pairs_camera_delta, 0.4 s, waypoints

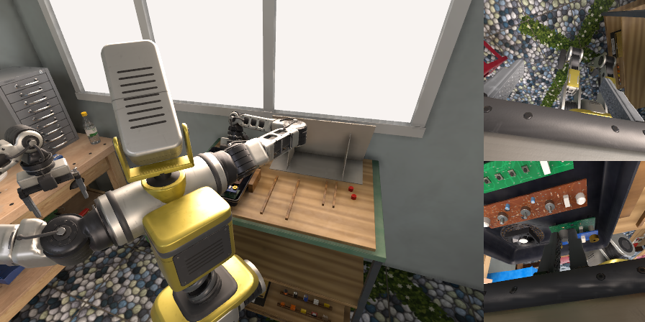R -48 24 1158, -13 99 9, 93 16 -32, 13. L -513 119 750, 5 83 56, 79 -37 48, 110. Base. Camera 768, -5 -83 -56

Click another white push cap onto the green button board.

R: position x=-65 y=-36 z=+67 rotation rx=+0.3 ry=+0.0 rz=-0.1 grip=-13 | L: position x=+0 y=+0 z=+0 rotation rx=+0.0 ry=+0.0 rz=+0.1 | base forward=+0 left=+0 turn_left=+0.0
